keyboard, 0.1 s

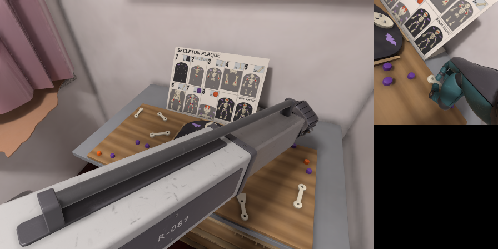R 286 576 551, 0 100 -1, 9 1 100, 0, tips 17 37 103, 19 59 103, 7 33 75, -8 29 69, -17 30 61. Base. Camera 1382, -4 66 75, 100 6 0

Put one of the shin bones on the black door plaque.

> a9 r6 s5 e4
